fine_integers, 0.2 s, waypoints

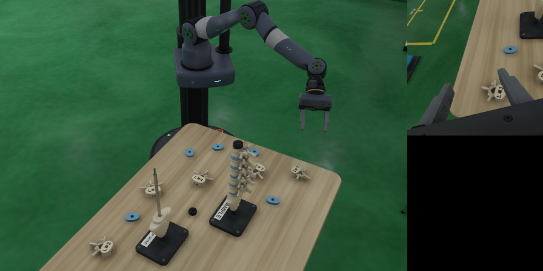R 733 354 204, 77 -20 -61, -25 -97 0, 69. Base. Camera 1807 -166 1089, -77 9 -63, 12 99 0
73322,35385,20354,27034,-3484,13282,6863,0,0,0

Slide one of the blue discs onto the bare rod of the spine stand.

73393,35344,20318,27039,-3485,13285,6863,2374,369,-985
